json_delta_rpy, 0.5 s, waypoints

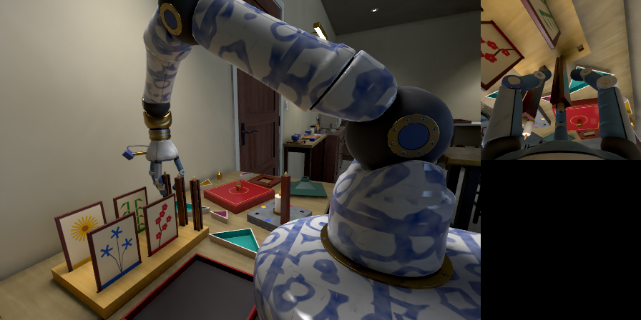R 606 -83 139, 0 0 -100, 50 -87 0, 36, tips 0 -26 147, 22 13 146, -22 13 147. Base. Camera 93 342 364, 49 -84 -23, -87 -49 -3

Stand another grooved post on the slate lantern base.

{"arm": {"position": {"x": -0.2, "y": 0.1, "z": -42.4}, "rotation": {"roll": -0.1, "pitch": -0.2, "yaw": 0.0}, "thumb": {"thumb_x": 0.0, "thumb_y": -0.1, "thumb_z": 0.0}, "index": {"index_x": -0.6, "index_y": -0.2, "index_z": -0.1}, "middle": {"middle_x": 0.1, "middle_y": 0.0, "middle_z": 0.0}}}
